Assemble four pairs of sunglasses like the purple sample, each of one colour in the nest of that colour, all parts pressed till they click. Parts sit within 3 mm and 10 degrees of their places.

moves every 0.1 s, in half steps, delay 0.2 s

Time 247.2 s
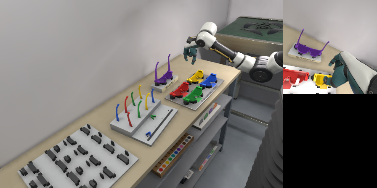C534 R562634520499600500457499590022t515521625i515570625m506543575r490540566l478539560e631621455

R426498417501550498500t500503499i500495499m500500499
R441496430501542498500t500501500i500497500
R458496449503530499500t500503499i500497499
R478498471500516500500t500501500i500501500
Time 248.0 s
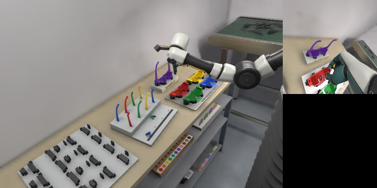C534 R539633495500600500511500599005t515532624i516560625m506543574r490540566l478539560e603610431

Rt501505499 B501504498
Rt499499501i499503501m500500501r500500501l500500501 B503512495
Rl500500502 B505522492
Rt499496501i499505501 B507531490
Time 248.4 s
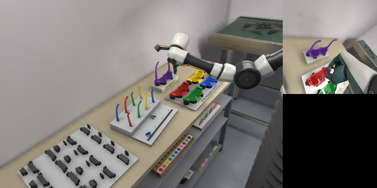C534 R539633495500600500510500599000t516536623i517556624m506543572r490540564l479539558e602610430

B509541487
B511548484
B513554481
B515559479
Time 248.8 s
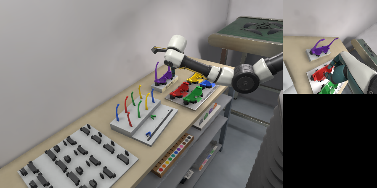C534 R535633487500600500513500599005t515532624i516561625m507543574r490540566l479539560e596610420

B516563478
B516564478
B516565478
B515564478
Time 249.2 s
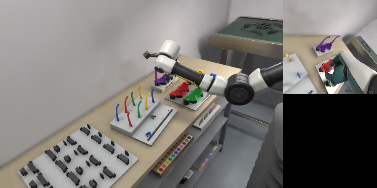C534 R526633473500600500520500598005t515532624i516561625m507543574r490540566l479539560e583610403

B514561479
B514556481
B513551482
B510544485
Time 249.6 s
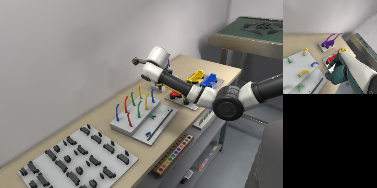C534 R515633458500600500526500597005t515532624i516561625m507543574r490540566l479539560e568610385

B508536488
B506526491
B504517494
B502508497
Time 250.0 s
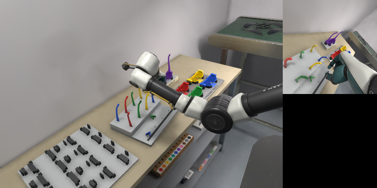C534 R507633448500600500531500595005t515532624i516561625m507543574r490540566l479539560e556610373

R505498503
hold
hold
hold
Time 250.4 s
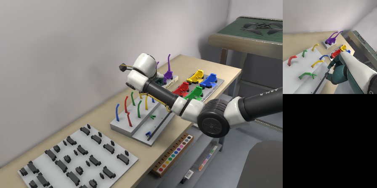C534 R505633446500600500532500595005t515532624i516561625m507543574r490540566l479539560e553610370

hold
hold
hold
hold
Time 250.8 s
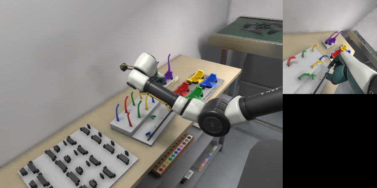C534 R505633446500600500532500595005t515532624i516561625m507543574r490540566l479539560e553610370

R501496498
hold
hold
hold
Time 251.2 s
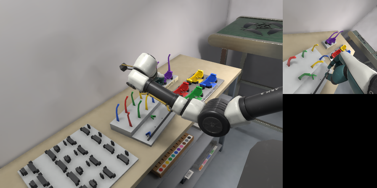C534 R505633446500600500532500595005t515532624i516561625m507543574r490540566l479539560e553610370

hold
R509516501
R516538505500502500500
R512566503
R504586500
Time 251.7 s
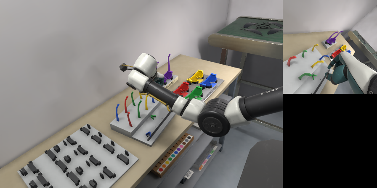C534 R506635447500600500532500595005t515532624i516561625m507543574r490540566l479539560e554611370

R502598497
R502594497
R501574498
R501556498
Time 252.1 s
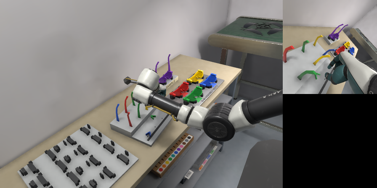C534 R507653447500600499532500595005t515532624i516561625m507543574r490540566l479539560e558615369

R499536497
R500526496
R500512496
hold
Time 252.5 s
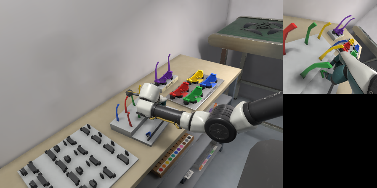C534 R507667447500600500533500595005t515532624i516561625m507543574r490540566l479539560e559616369

hold
hold
R501496498
Ri500501500
hold
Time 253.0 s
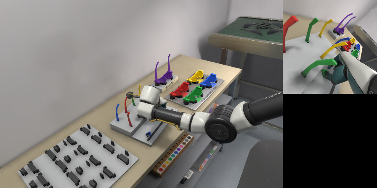C534 R507669447500600500532500595005t515532624i516561625m507543574r490540566l479539560e559616369

hold
hold
Rt500505500i500496500
hold
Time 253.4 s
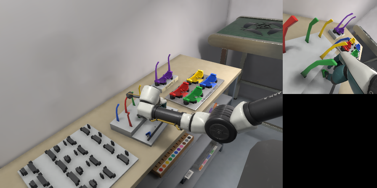C534 R507669447500600500532500595005t515532624i516561625m507543574r490540566l479539560e559616369

Rt500505500i500496500
Rt500505500i500496500
Rt500504500i500496500
Rt500504500i500495500
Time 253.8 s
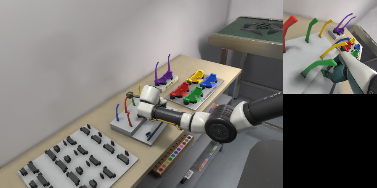C534 R507669447500600500532500595000t515537624i516558625m507543574r490540566l479539560e559616369

Rt500502500
Rt501504498i501495498m500500499r500500499l500500499
R500490496t501508497i501493497m500500497r500500497l500500497
R501472494l501500497
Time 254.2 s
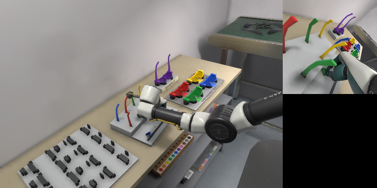C534 R507669447500600500533500595000t515539625i516555626m507543574r490540566l479539560e559616369

R504464486t500509498i501492498m500500497r500500497
R512474468m500500497r500500497l501501497
R518492457m500500497
R514510464m500500497r500500497
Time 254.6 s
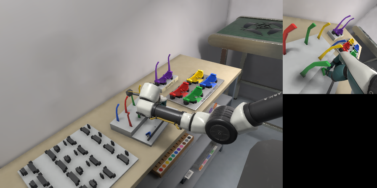C534 R508665446500600500533500595000t515540624i516555626m507543571r490540563l479539557e559617368

R508518479m500500497r500500497l500500498
R503522490
R500516496t501508497m500500497r499501498l500501498
R501508498
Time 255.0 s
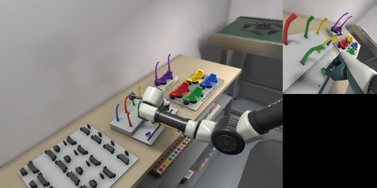C534 R511666439500600500532500595000t515541625i516555626m507544567r491540560l479540554e562622362

hold
hold
Rt501507498i501493498m500501500r500501499
Rt500503499i500497499
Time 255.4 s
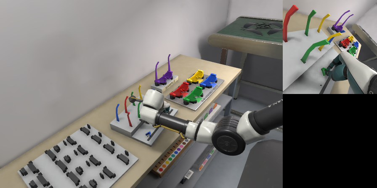C534 R511669439500600500532500595000t515540624i516554626m507544565r490541558l479541552e563622362

Rt500499500i500501500m500499500r500499500
Rt500497500i500503500m500499500r500499500
Rt500496500i499505500
Rt500493500i499509500m500500502r500500503l500499502
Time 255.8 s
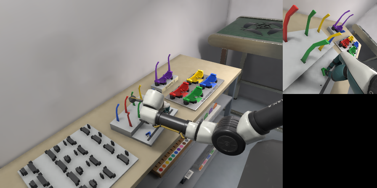C534 R511669439500600500532500595000t515539625i516555626m507544565r490541558l479541552e563622362

Ri499509500m500498504r500500504l500499504
Rt500495500i499508500m500500506r500499504l500499503
Rr500498503
Rm500500503r500499503l500500502
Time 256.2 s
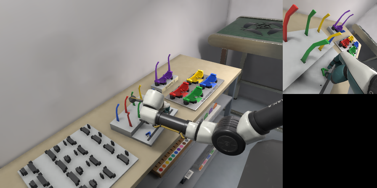C534 R511669439500600500532500595004t515533625i516561625m507542568r490540561l478540555e563622362

R500496496t500499500i499503500m499501504r500501504l501500504
R499484497t500505499i500497499m499501503r500501502l501500503
R499468497t501508498i501492498m500501498r500501498l501500499
R499456497t501508498m500500497
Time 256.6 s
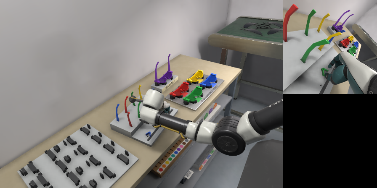C534 R511669439500600500533500595008t515531624i515565625m506543573r490540565l479539558e563622362

R499456497t500497501i500501501m500500502r500500501l500500501
R499468497t500497501i500503501m500500503
Rt499494501i499503501m500500503
hold
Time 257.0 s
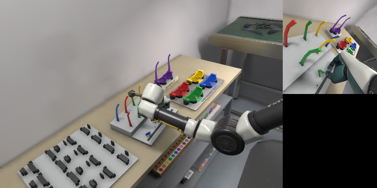C534 R511661439500600500533500595000t515536624i516560625m506543572r490540564l479539558e562622362

R501496498
hold
hold
R508474495503492499500
R516454493504480500500
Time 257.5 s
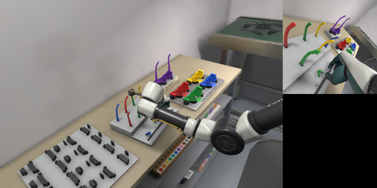C534 R511660439500600500532500595005t515532624i515562625m506543574r490540566l479539559e562622362

R530462488507464500500
R542482483508450498500
R547494484508442498500
R548496486510440499500
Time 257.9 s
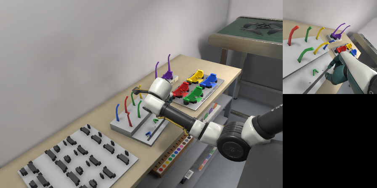C534 R515654438500600504513496599005t515532624i515562625m506543574r490540566l479539559e566626359

R546496485511442497500
R547498484511442497500
R547498484510442499500
R549498485510442499500
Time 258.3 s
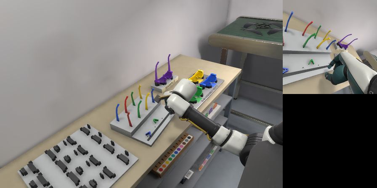C534 R525653435499599511469489595005t515532624i515562625m506543574r490540566l479539559e583635353

R548498486510442499500
R546498485508444498500
R547498484508442498500
R546498485510442499500
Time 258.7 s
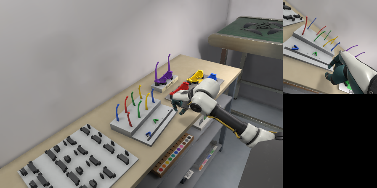C534 R536654433494598517432483571005t515532624i515562625m506543574r490540566l479539559e606639356

R542498488507446500500
R537498489505454499500
R523498493503472499500
hold
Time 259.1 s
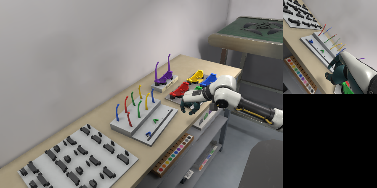C534 R545653430488597520409481536005t515532624i515562625m506543574r490540566l479539559e635631368

hold
hold
hold
hold
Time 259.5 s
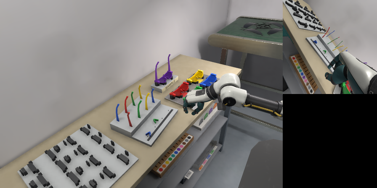C534 R547653429486597520406480529005t515532624i515562625m506543574r490540566l479539559e644624374

hold
R497498501
hold
hold
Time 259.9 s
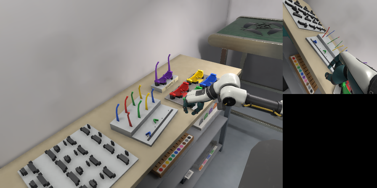C534 R547653430486597520406481529005t515532624i515562625m506543574r490540566l479539559e644624374

hold
B503503505
B510511519
B519522537
R485500498 B526530550
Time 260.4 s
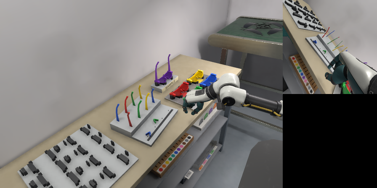C534 R546653429486597520406480529005t515532624i515562625m506543574r490540566l479539559e643624374

B528533553
B526530548
B518521534
B507508515
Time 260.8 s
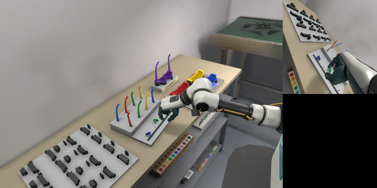C534 R513654419484597517403481516005t515532624i515562625m506543574r490540566l479539559e616626376

hold
hold
hold
hold
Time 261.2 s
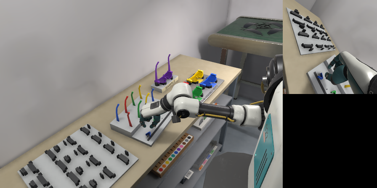C534 R499654413483597517402481510005t515532624i515562625m506543574r490540566l479539559e607623379

hold
hold
hold
hold
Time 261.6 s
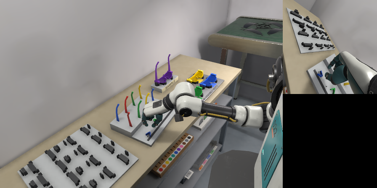C534 R500654413482597516402481510005t515532624i515562625m506543574r490540566l479539559e606625378

R501498498
hold
hold
R497496498
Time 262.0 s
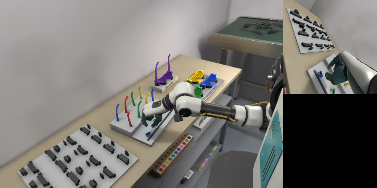C534 R500654413482597516402481510005t515532624i515562625m506543574r490540566l479539559e606624378

hold
R500500500
R503520499
R504542500
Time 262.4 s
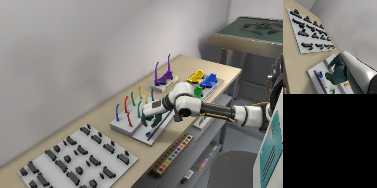C534 R500653413482597516402481510005t515532624i515562625m506543574r490540566l479539559e606624378

R503550499
R499550497
R497540498
R498530499
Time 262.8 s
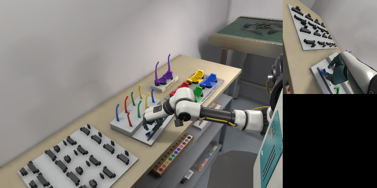C534 R500661414482597516402481510005t515532624i515562625m506543574r490540566l479539559e605627374

R499516497
hold
hold
R498500499t501500501
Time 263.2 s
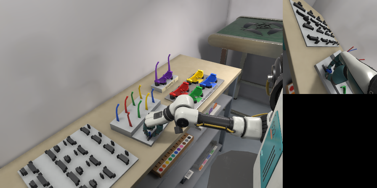C534 R500668413482597517402481510005t514532624i515562625m506543574r490540566l479539559e604629370

hold
Rt501499501
hold
Rt502499500
Rt501505500i500497500
hold
Ri500496500
Rt500507499i500496500
Rt500506500
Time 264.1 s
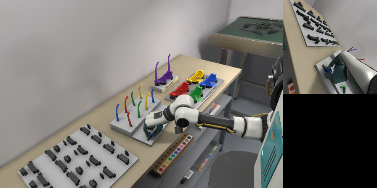C534 R501668413482597517402481510002t514534625i516560625m506543574r490540566l479539559e604629370

Rt500506500i500496501
Ri501496500
Rt501503499
Rt501506497i501494497m500500499
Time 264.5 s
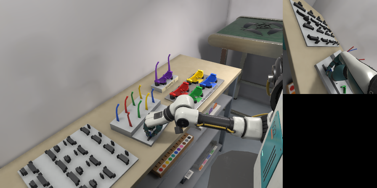C534 R501668413482597517402481510000t514539625i516557626m506543574r490540566l479539559e604629370

Rt502509497i501492497m500500497r500500497l500500497
hold
Rm500500497r500500497
R498496499m500500497r500500497l501501498
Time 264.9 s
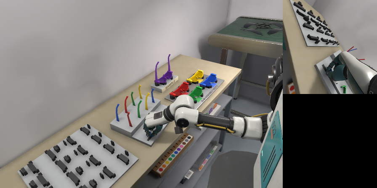C534 R501668413482597516402481510000t514540624i516555626m506543573r490540565l479539559e604629370

R498484499m500500497r500500497l501501498
R495470501
R489470510m500500497r500501497l500500498
R483482518
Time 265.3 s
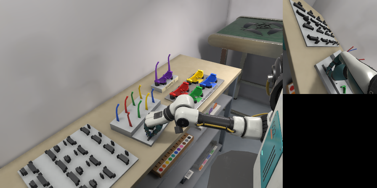C534 R500667413482597516402481510000t515541625i516555626m506543569r490540561l479540555e604629370

R484502516
R489520510m500501498r499501499l500501499
R495524504
R498518499
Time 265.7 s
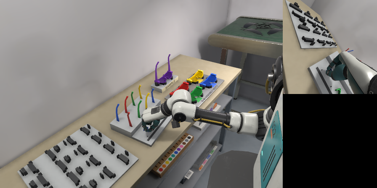C534 R498664417482597516402481510000t515541625i516555626m506544566r491541558l479540553e601628373

hold
hold
hold
hold
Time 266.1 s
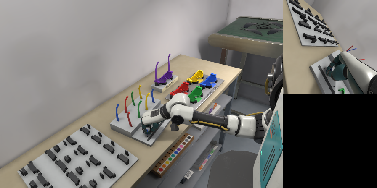C534 R497668417482597516402481510000t515541625i516555626m506545565r490541558l478541553e600630372

hold
hold
R498498496
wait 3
Rt501504499i501495499
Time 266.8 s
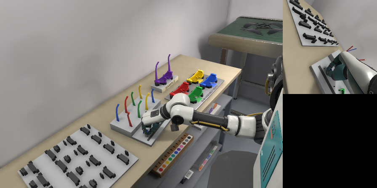C534 R497668417482597516402481510000t514541625i516555626m506545565r490541558l478541553e600630371

Rt500501500i500499500
Rt500498500i500502500
Rt500496500i499504500
Rt500491500i499507499m500500502r500500502l500499501
Rt501490500m500498504r500498503l501498503
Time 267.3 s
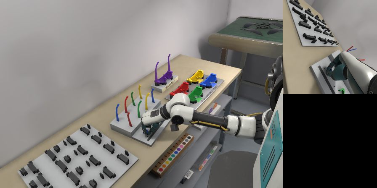C534 R497668417482597516402481510000t514541625i516557626m506545565r490541558l478541553e600630371

Rt501490500i500502500m500500503r500497504l500499502
Rt501491500m500500502r500498503l500500502
R501490498i500499500m500500502r500500502l500500502
R501472498t501493501m500500502r500500502
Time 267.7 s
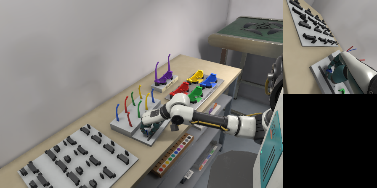C534 R497668417482597516402480510004t514535624i515563626m506543568r490539561l478540555e600630371

R499454497t501498501m500500502l500500502
R498444499t500503501m500500502r500500502
R498452499t500504500m500500502l500500502
R498474499t500504500m500500502r500501501
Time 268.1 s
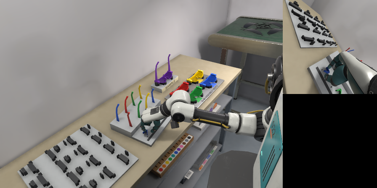C534 R497663417482597516402481510010t515528624i515562626m507544570r490539563l478540557e601628374

Rm500500502r500501501
Rm500500502r500501501l501499501
hold
hold
